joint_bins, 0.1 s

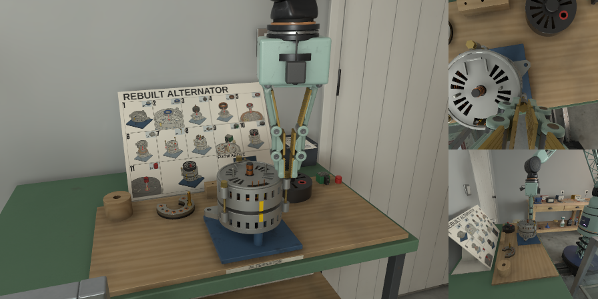R joints -14 42 90 0 48 31, 848 208 184, -1 0 -100, -29 -96 0, 11. Torso joints 147. Camera 245 492 470, 90 -23 -36, -26 -97 -2

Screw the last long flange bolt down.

128 128 128 128 128 160 0 128
